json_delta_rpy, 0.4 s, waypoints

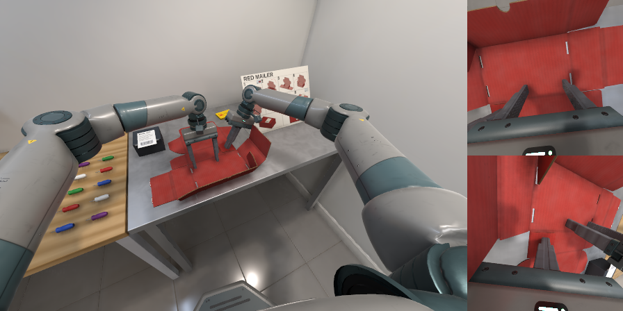R 712 -144 22, -8 46 -88, -16 87 47, 0. L 637 -29 16, -16 -3 -99, -17 99 0, 90. Base. Camera 133 -22 531, 69 -18 -70, -26 -97 0

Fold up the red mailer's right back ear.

{"right": {"position": {"x": -20.1, "y": -12.7, "z": 29.8}, "rotation": {"roll": -9.1, "pitch": 0.7, "yaw": 0.0}, "grip": 0.15}, "left": {"position": {"x": -33.2, "y": 26.3, "z": 51.8}, "rotation": {"roll": 1.1, "pitch": -7.1, "yaw": 0.4}, "grip": 0.33}, "base": {"forward": 0.0, "left": 0.1, "turn_left": 0.0}}
